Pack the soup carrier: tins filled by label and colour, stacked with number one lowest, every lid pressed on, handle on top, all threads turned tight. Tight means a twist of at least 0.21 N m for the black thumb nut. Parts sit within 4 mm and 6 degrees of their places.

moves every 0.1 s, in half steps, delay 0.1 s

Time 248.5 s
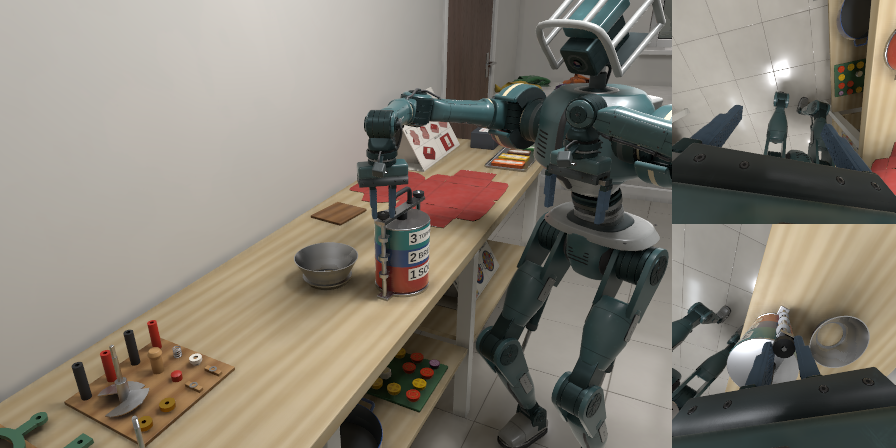C524 R523625545500600500400500503029e550579615 L623619522500600500445500583110e674579469

R501500498502618501500
R501500498502618501500
R501500498499618502500
R501500498499618502500
R501500498500618500500
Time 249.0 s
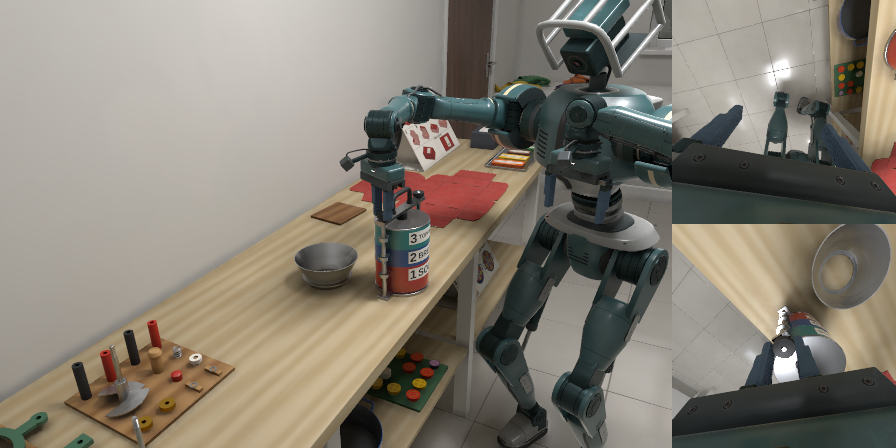C524 R523625545500600500456500590029e550576615 L623619522500600500445500583110e674579469

R501500498500618500500
R501500498500616500500
R501500498500618500500
R501500498500618500500
R501500498500618500500e504486498
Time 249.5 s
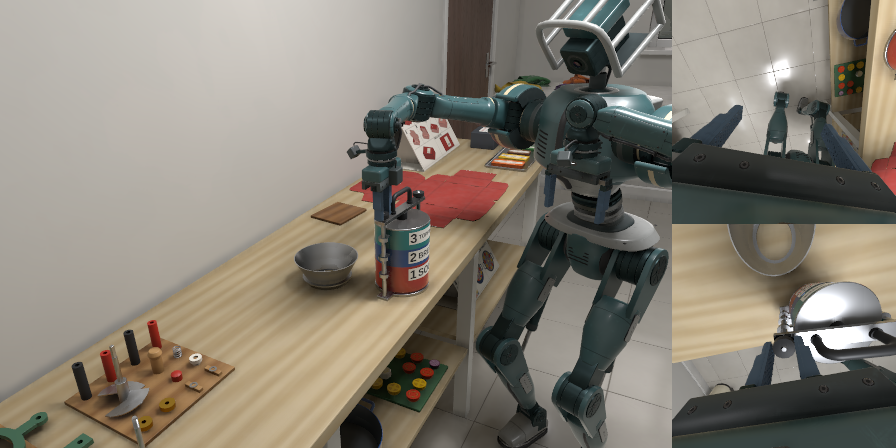C524 R523625545500600500568500574029e551575615 L623619522500600500445500583110e674579469

R501500498502620501500
R501500498502610501500
R501500498499570502500
hold
hold
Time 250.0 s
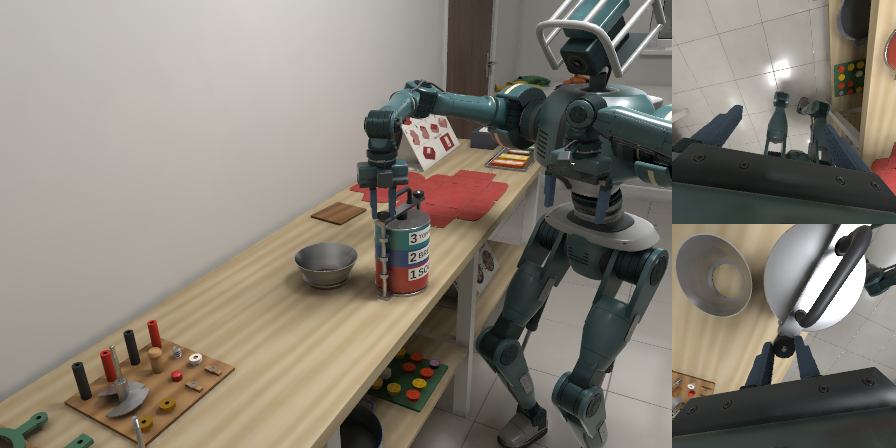C524 R523625545500600500600500508029e551573615 L623619522500600500445500583110e674579469

R501500498500500500500
R501500498500492500510
R501500498500452500508
R501500498500408500500
R500500500501386498500
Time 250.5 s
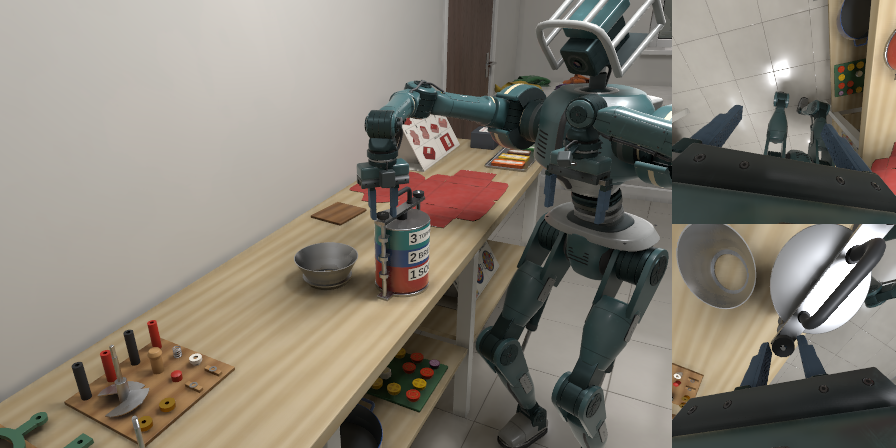C524 R523625545500600500595500531037e551573615 L623619522500600500445500583110e674579469

R497500500501382498500
R500500500498382499500
R500500500498382499500
R499500502500382500500
R500500500500382500500
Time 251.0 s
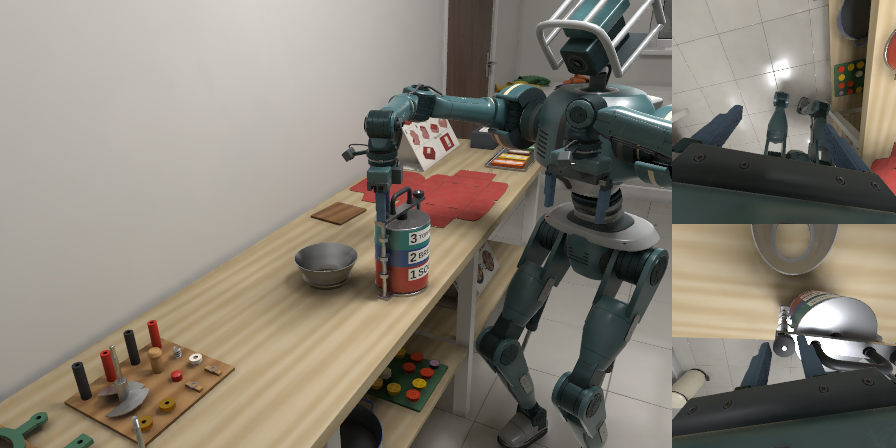C524 R523625545500600500517500599037e550575615 L623619522500600500445500583110e674579469

R500500500500382500500
R500500500500382500500
R500500500500382500500
R500500500500382500500
R500500500501382498500
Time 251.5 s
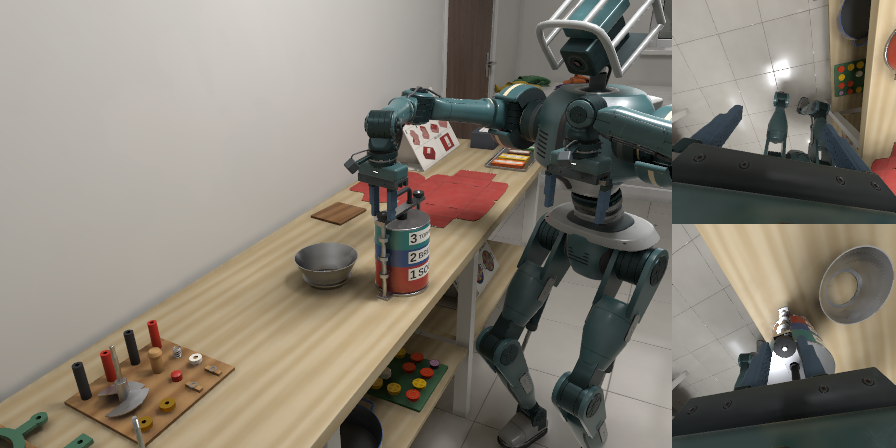C524 R523625545500600500414500551037e550578615 L623619522500600500445500583110e674579469

R500500500501382498500
R500500500500382500500
R500500500500382500500
R500500500500382500500
R500502500501384498500
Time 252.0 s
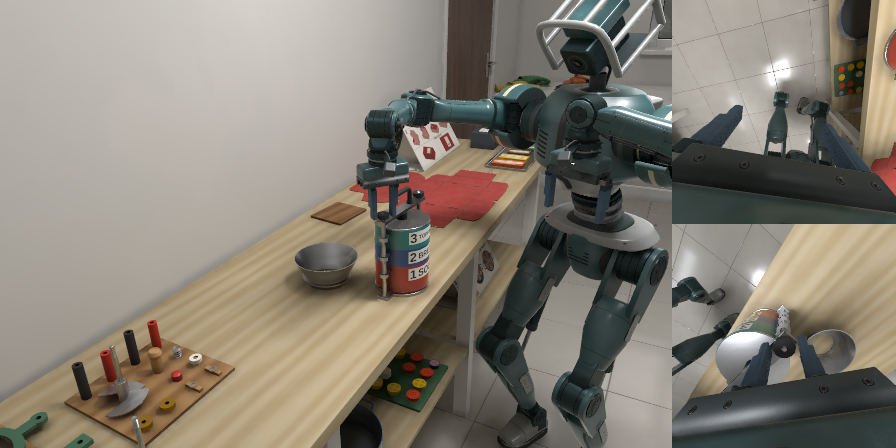C524 R523625545500600500410500457037e550579615 L623619522500600500445500583110e674579469

R500500500501382498500
R500500500498386499500e498496499
R500500500498406499500
R500500500500438500487
R500500500500488500500
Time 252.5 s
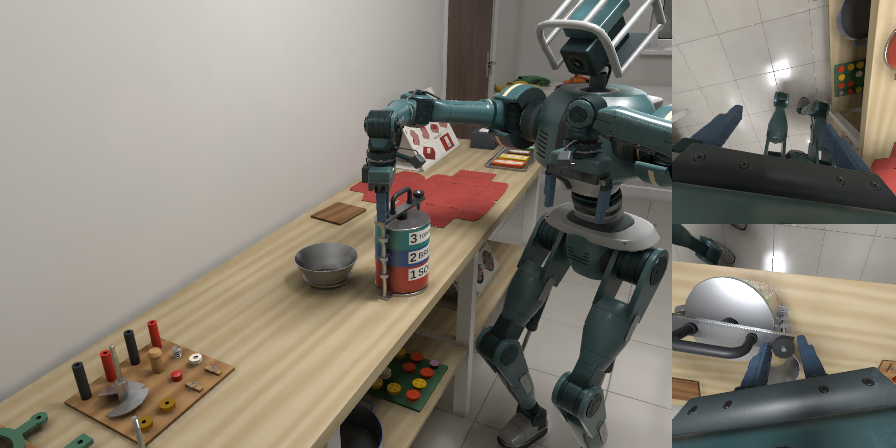C524 R523625545500600500484500401036e550579615 L623619522500600500445500583110e674579469

R500500500500536500500
R498500499500578500500
R498500499500604500500
R498500499499616502500
R500500500500618500500
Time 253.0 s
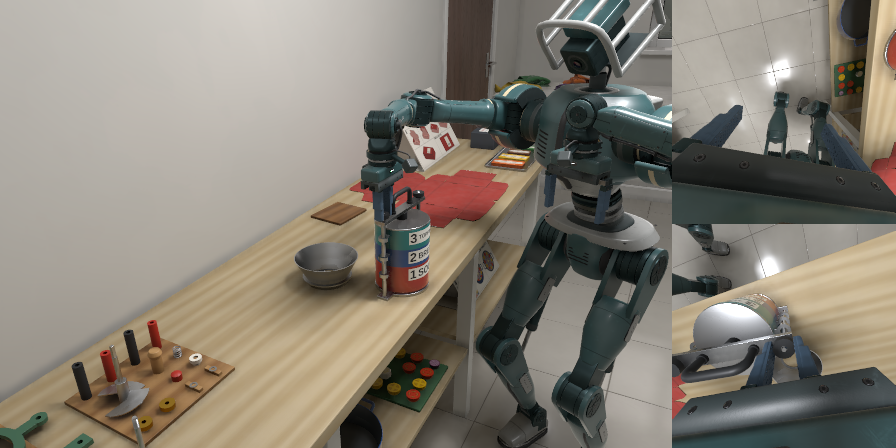C524 R523625545500600500434500425027e550579615 L623619522500600500445500583110e674579469

R500500500500618500500
R500500500502618501500
R500500500502620501500
R500500500502618501500
R500500500499618502500
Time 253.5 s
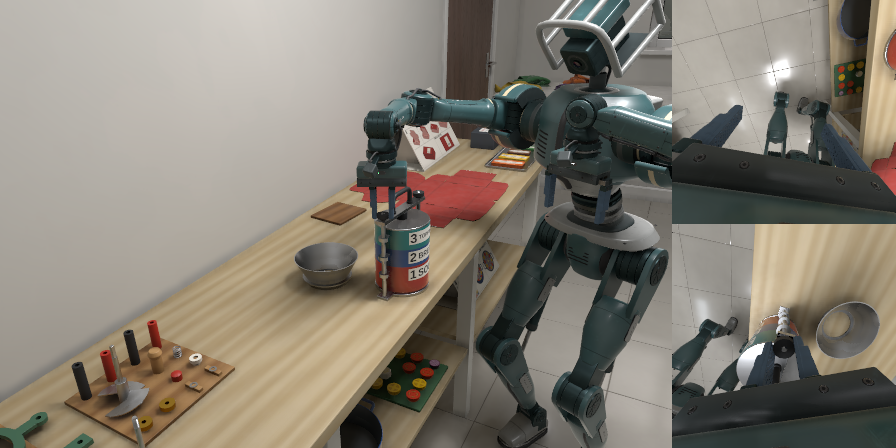C524 R523625545500600500403500524027e550578615 L623619522500600500445500583110e674579469

R500500500500618503500e503486502
R500500500502618501500
R503500500500618500500
R503500500500618500500
R503500500500618500500
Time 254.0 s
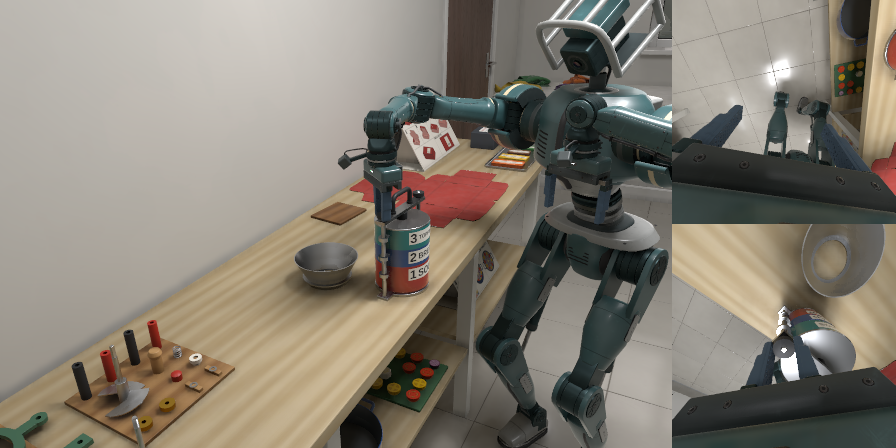C524 R523625545500600500476500597027e550576615 L623619522500600500445500583110e674579469

R501500498500618500500
R501500498502618501500
R501500498502618501500
R501500498500618500500
R501500498500618500500
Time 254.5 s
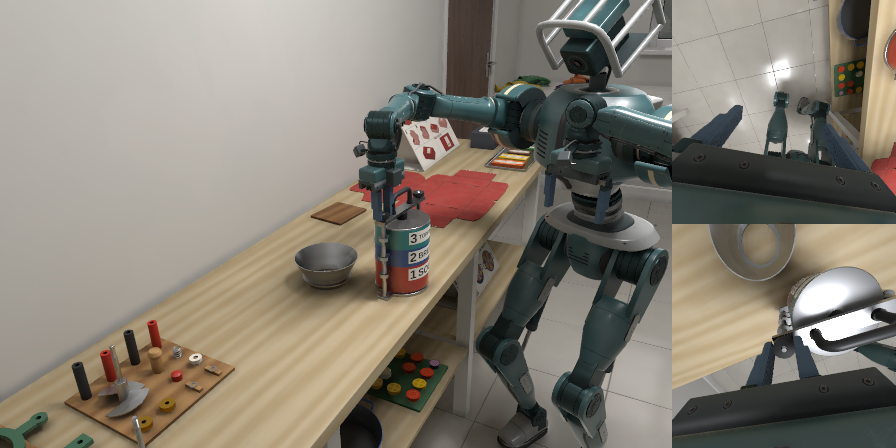C524 R523625545500600500576500565027e551575615 L623619522500600500445500583110e674579469

R501500498499610502500
R501500498499570502500
R501500498500524500500
R500500497500504500500
hold
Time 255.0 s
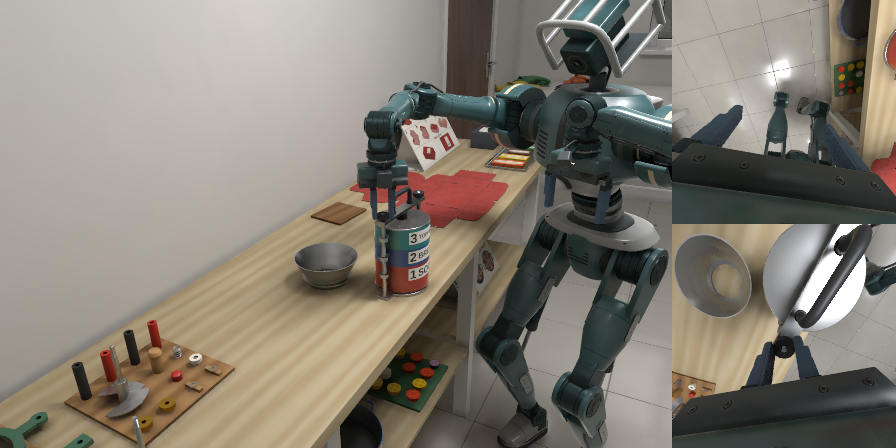C524 R523625545500600500600500508027e551574615 L623619522500600500445500583110e674579469

hold
R500500497500450500510
R500500497500402500509
R501500498500384500500
R500500500500382500500
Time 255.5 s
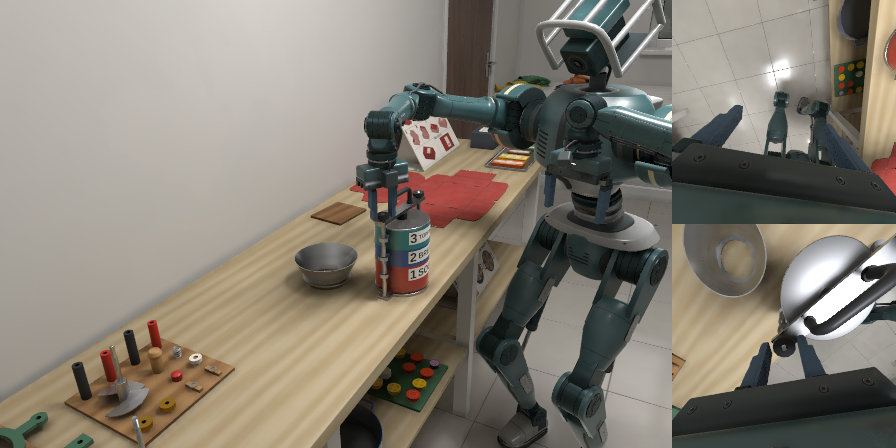C524 R523625545500600500586500551036e551574615 L623619522500600500445500583110e674579469

R500500500500382500500
R500500500501384498500
R500500500501382498500e502500501
R500500500500382500500
R500500500500382500500
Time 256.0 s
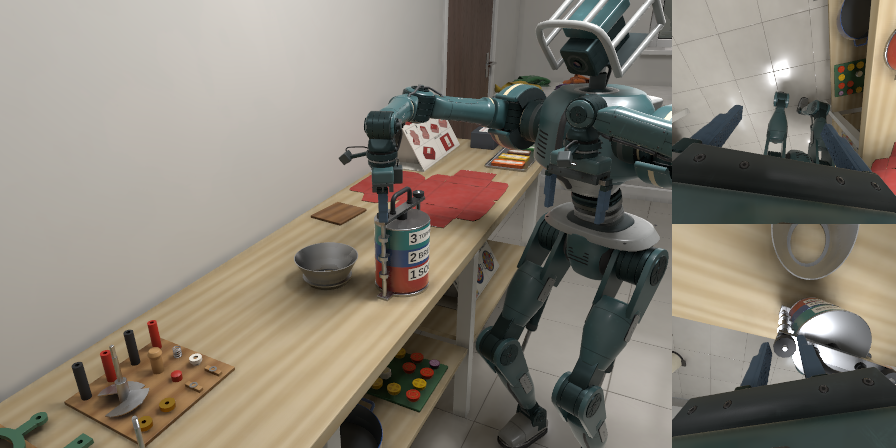C524 R523625545500600500495500600036e550576615 L623619522500600500445500583110e674579469

R500500500500382500500
R500500500500382500500
R500500500501382498500
R500500500501382498500
R500500500498382499500
